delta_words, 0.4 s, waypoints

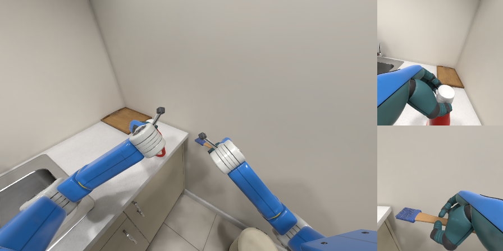R 112 439 389, -35 82 45, 79 0 62, 4, tips 18 34 106, 18 61 108, 6 45 63. L -165 346 437, 21 58 79, 97 0 -26, 32, tips 15 -23 124, 20 -71 126, 4 -68 125. Base. Head -3 38. Camera 1479, 0 62 79, 100 0 0

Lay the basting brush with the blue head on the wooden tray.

R up 2 near 3 tipaway 0 close 4t500505497i501496498m500500500 L up 3 near 3 tipaway 0 close 15t504472491i500520494m500510496 B559495501
